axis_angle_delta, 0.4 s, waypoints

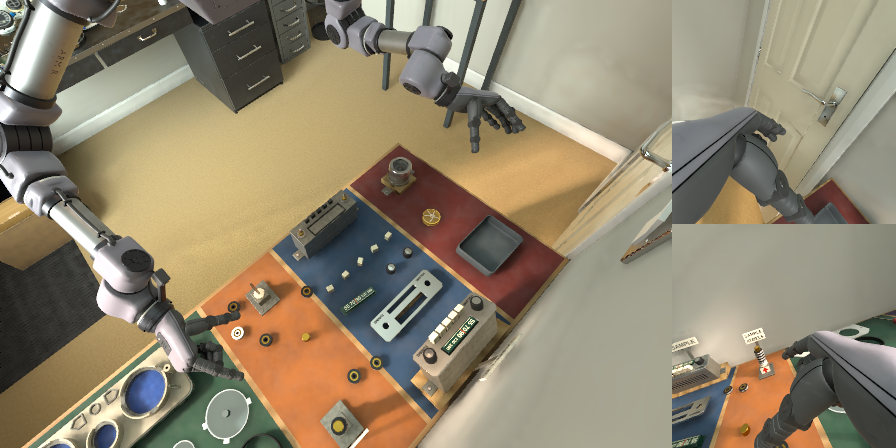R 435 -446 130, 47 65 -60, 85 -51 11, 71, tips 15 -12 123, 26 104 124, 5 43 75, -11 40 66, -27 37 59. L 495 254 191, 79 -21 -58, -26 -97 -1, 96, tips 15 12 123, 26 -105 124, 5 -106 125, -16 -106 122, -40 -102 103. Base. Camera 681 -345 778, -41 28 -87, 67 73 -8

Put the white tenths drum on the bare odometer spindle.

right position: -5.0 1.8 -0.7; rotation: -0.14 0.51 0.85 27.2; gripper: 7.1; thumb: 0.0 0.0 0.0; index: 0.0 0.0 0.0; middle: 0.0 0.0 0.0; ring: 0.0 0.0 0.0; little: 0.0 0.0 0.0
left position: 0.0 0.0 0.0
